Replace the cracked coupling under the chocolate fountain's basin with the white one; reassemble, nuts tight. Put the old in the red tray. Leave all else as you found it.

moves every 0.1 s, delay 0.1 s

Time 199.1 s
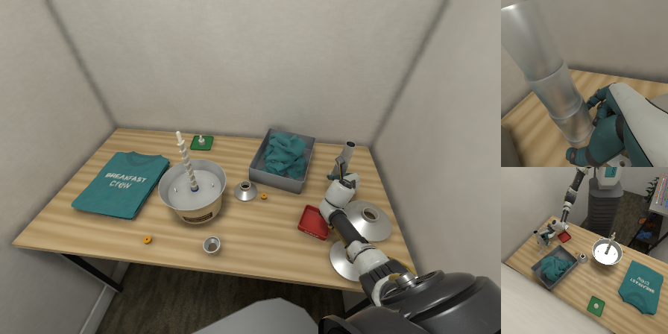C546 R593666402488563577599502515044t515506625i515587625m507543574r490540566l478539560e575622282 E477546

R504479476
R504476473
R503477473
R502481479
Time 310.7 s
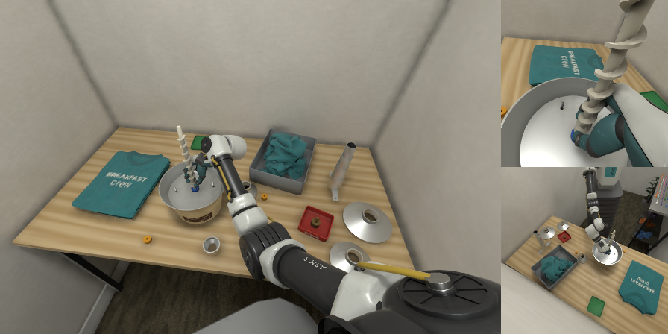C546 R450648377468591473425493566018t515531624i524562625m507564625r490543556l478542551e510613300 E477546

R500506498
R500504499
hold
hold
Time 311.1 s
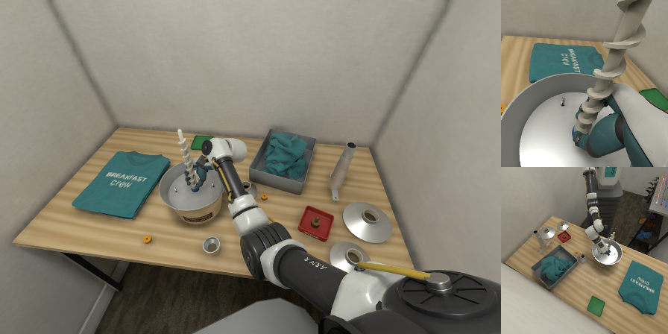C546 R450650377468591473425494566018t515531624i524562625m507564625r490543556l478542551e510613300 E477546

hold
R499501499
R499504499
hold
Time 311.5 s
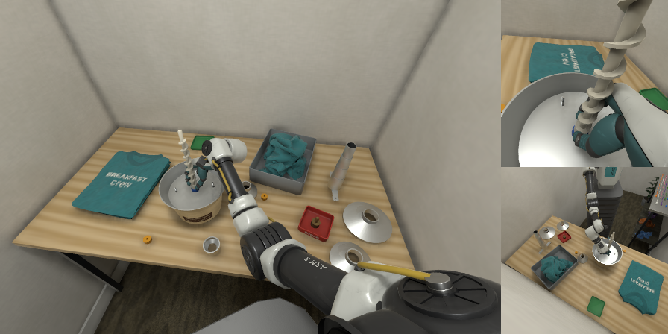C546 R450652377468591473425494566018t515531624i524562625m507564625r490543556l478542551e510613300 E477546

R500500499
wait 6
Rt500507498i500498499m499495498
Rt500501500i500499500m500499500
R499499498t500498500i500502500m500502500
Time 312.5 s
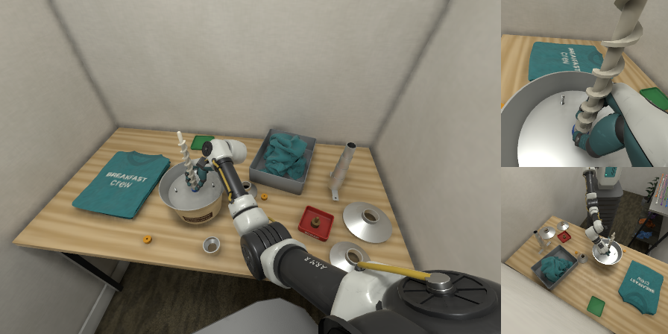C546 R450652377468591473425493566018t515531624i524562625m506565625r490543556l478542551e511613301 E477546

Rt500496500i500504500m501504500
Rt500492500i500509500m500508500r500499501l500499501
Rt500492500m500507500r500499504
Rm499504500l501498505
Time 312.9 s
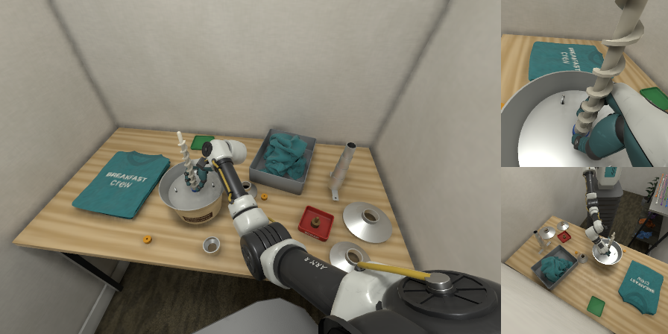C546 R450652377468591473425494566033t515523624i524570625m507572626r490542557l478541551e510613300 E477546

Rt500498500r500499507l501499504
R500497499l501498504
R501494500r500499505l501498503
R503490501r500500502l501499503
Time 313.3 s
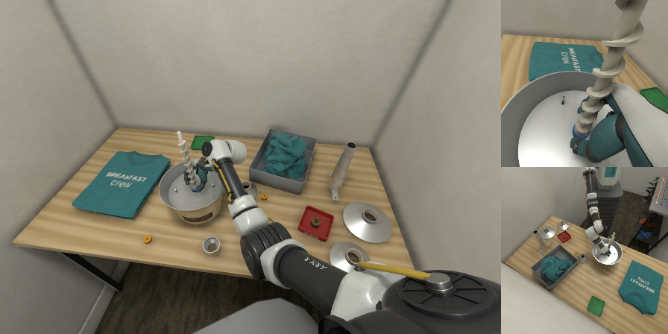C546 R450652377468591473425494566036t515521624i524572625m506573625r490541564l479539556e510613300 E477546

R504484503r500500502
R506480504
R507477505l500501501
R508476506
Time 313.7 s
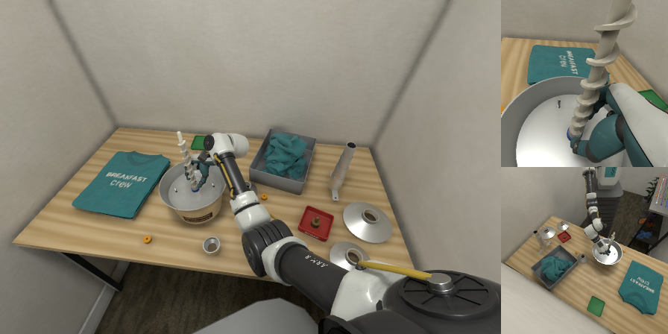C546 R452646379468591473425493566036t515521624i524572625m506573625r490541566l479538558e511612302 E477546

R508475506
R507475505
R506477505
R506480504
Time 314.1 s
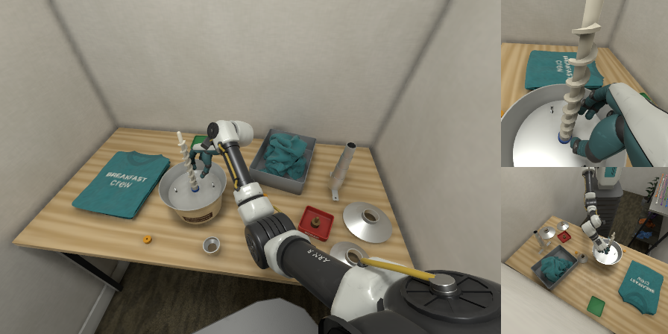C546 R456636382468591473425493566036t515521624i524572625m506573625r490541566l479539559e513610305 E477546

R504485502
R502490501
hold
R500497499
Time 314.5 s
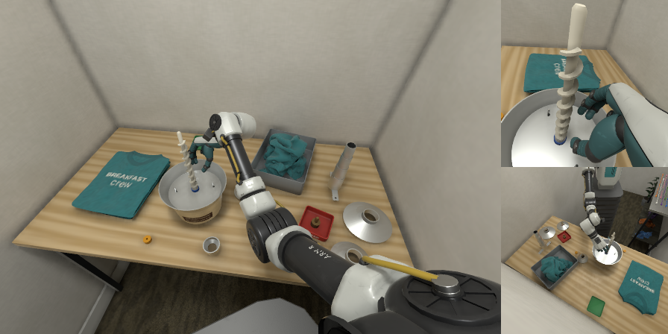C546 R457631383468591473425493566036t515521624i524572625m506573625r490541566l479539559e513608307 E477546

hold
hold
R507500499502501501500
R516500501503503502500
R530501503503506505500
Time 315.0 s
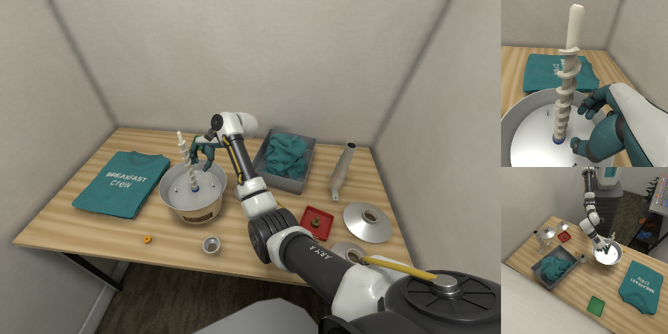C546 R460632384467591475426491567036t515521624i524572625m506573625r490541566l479539559e516610306 E477546

R539500504503509507500
R542499502501511508500
R535497499499512507500
R524499496497513504500
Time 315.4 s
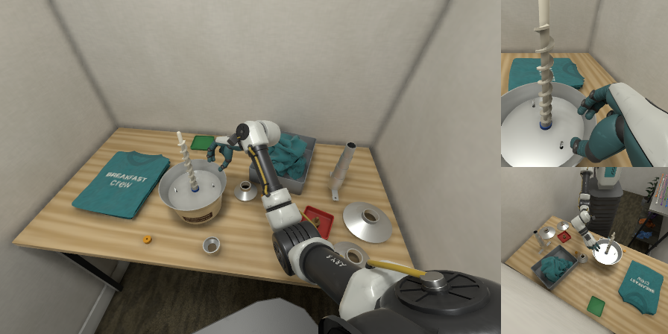C546 R474632385456588482436484575036t515521624i524572625m506573625r490541566l479539559e528616303 E477546

R512504494496513500500
R503506494497510498500
R499507495499507497500
R499504497
